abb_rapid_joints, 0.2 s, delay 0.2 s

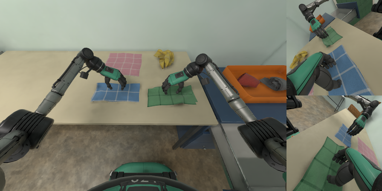R joints 45 30 -29 78 75 -89 -69, 526 -166 808, -1 0 -100, -1 100 0, 50, tips 15 15 124, 21 79 126, 4 79 125, -12 80 122, -28 81 109. L joints 50 27 -30 72 75 -89 -69, 547 156 822, -1 0 -100, 0 100 0, 50, tips 15 -14 124, 21 -79 126, 4 -79 125, -13 -80 122, -27 -82 109. Torso joints 240. Base. Head 0 45. Camera 136 0 1283, 61 0 -79, 0 -100 0
T_ROB_R: MoveAbsJ [44.9,29.6,-29.1,77.5,75.4,-88.6,-69.5], vmax, fine, tool0;
T_ROB_R: g_MoveTo 49.6;
T_ROB_R: Set_thumb [14.5,14.7,124.3];
T_ROB_R: Set_index [20.6,79.4,125.6];
T_ROB_R: Set_middle [3.7,79.2,125.0];
T_ROB_R: Set_ring [-12.2,79.7,121.7];
T_ROB_R: Set_little [-27.8,81.4,109.4];
T_ROB_L: MoveAbsJ [49.8,26.9,-30.5,72.3,74.8,-89.0,-69.2], vmax, fine, tool0;
T_ROB_L: g_MoveTo 49.7;
T_ROB_L: Set_thumb [14.7,-14.3,124.4];
T_ROB_L: Set_index [20.8,-78.9,125.6];
T_ROB_L: Set_middle [3.6,-79.0,125.4];
T_ROB_L: Set_ring [-12.6,-79.8,121.7];
T_ROB_L: Set_little [-27.3,-82.2,108.9];
Set_torso [239.6];
Set_base [0.0,0.0,0.0];
Set_head [0.1,45.0];

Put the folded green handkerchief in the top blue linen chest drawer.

T_ROB_R: MoveAbsJ [44.2,29.4,-29.3,76.9,75.1,-87.5,-70.7], vmax, fine, tool0;
T_ROB_R: g_MoveTo 49.8;
T_ROB_R: Set_thumb [14.6,14.4,124.3];
T_ROB_R: Set_index [20.6,79.6,125.6];
T_ROB_R: Set_middle [3.7,79.3,125.0];
T_ROB_R: Set_ring [-12.2,79.4,121.8];
T_ROB_R: Set_little [-27.7,81.5,109.3];
T_ROB_L: g_MoveTo 49.9;
T_ROB_L: Set_thumb [14.8,-13.8,124.4];
T_ROB_L: Set_index [20.8,-79.1,125.6];
T_ROB_L: Set_middle [3.7,-79.1,125.4];
T_ROB_L: Set_ring [-12.5,-80.0,121.7];
T_ROB_L: Set_little [-27.2,-81.8,108.7];
